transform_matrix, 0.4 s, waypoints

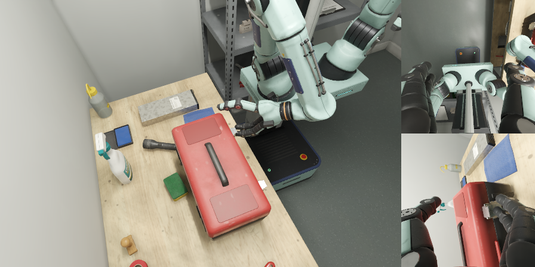R 243 -478 206, -50 -76 -43, 20 38 -90, 120, tips 0 -72 177, 15 71 178, -15 71 178. L 368 -20 542, 0 0 -100, 0 -100 0, 152, tips 0 92 177, 15 -91 178, -15 -91 178. Camera 715 -716 897, -55 13 -83, 34 94 -8
right matrix: -0.844 0.203 -0.497 0.243 0.536 0.377 -0.755 -0.478 0.034 -0.904 -0.427 0.206; gripper: 0.120; thumb: 0.000 -0.072 0.177; index: 0.015 0.071 0.178; middle: -0.015 0.071 0.178
left matrix: 1.000 -0.001 0.000 0.368 -0.001 -1.000 0.000 -0.020 0.000 0.000 -1.000 0.542; gripper: 0.152; thumb: 0.000 0.092 0.177; index: 0.015 -0.091 0.178; middle: -0.015 -0.091 0.178

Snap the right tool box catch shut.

right matrix: -0.845 0.218 -0.489 0.256 0.534 0.399 -0.746 -0.459 0.032 -0.891 -0.453 0.212; gripper: 0.129; thumb: 0.000 -0.077 0.177; index: 0.015 0.076 0.178; middle: -0.015 0.077 0.178
left matrix: 1.000 -0.001 0.001 0.368 -0.001 -1.000 0.000 -0.020 0.001 0.000 -1.000 0.542
